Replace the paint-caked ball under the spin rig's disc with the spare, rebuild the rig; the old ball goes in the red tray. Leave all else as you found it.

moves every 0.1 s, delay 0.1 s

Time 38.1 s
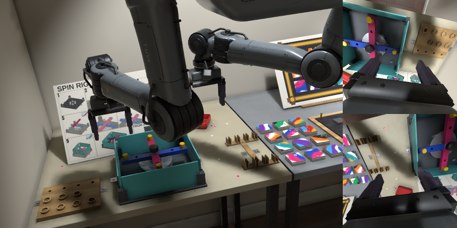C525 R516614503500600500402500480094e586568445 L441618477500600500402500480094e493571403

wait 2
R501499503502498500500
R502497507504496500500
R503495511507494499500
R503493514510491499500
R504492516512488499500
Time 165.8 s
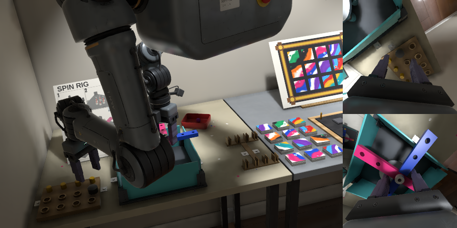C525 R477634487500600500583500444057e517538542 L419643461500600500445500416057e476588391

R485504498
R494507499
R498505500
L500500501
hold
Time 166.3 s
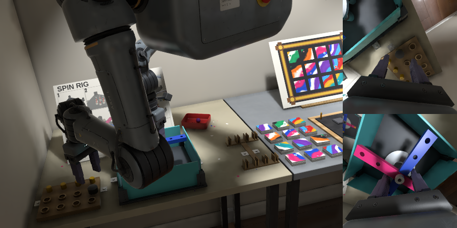C525 R469636485500600500583500444057e510536538 L420644461500600500445500416057e475588390

L500500500500501500500
hold
hold
hold
R500502501
R500504501
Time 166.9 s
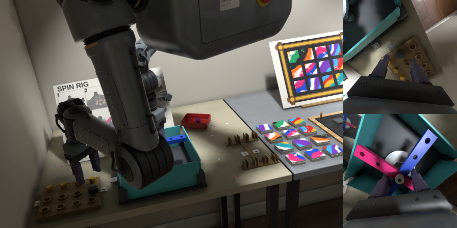C525 R469636485500600500583500444057e510536538 L419644461500600500445500417057e475588390

R500505500
R500505500
R500503500
hold
hold
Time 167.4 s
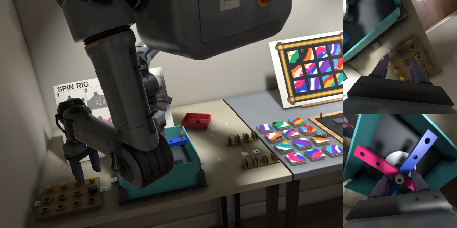C525 R469639485500600500583500444057e511538537 L419644461500600500445500417057e475588390

R500504500 L500510500500499500491
R500509500 L500520501500499500489
R500512499 L501524500
R500512499 L500523500
R500510500 L500520500
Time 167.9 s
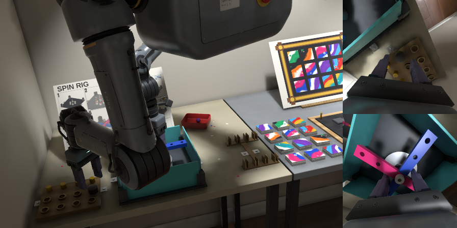C525 R469642485500600500583500444057e511540536 L420651461500600500445500416057e474588389

R499507500 L500515501
R500506500 L500509501
R500504500
R500502500
hold
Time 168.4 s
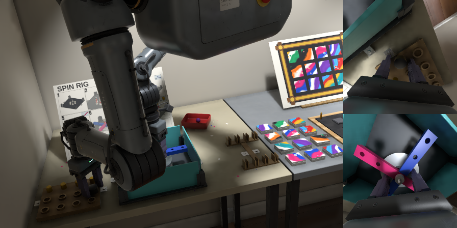C525 R469647485500600500583500444057e511542535 L420658461500600500445500416046e472588389

R500500500500500500519 L500500499500500500460
L500500499500500500460
L500500500500500500468
hold
hold
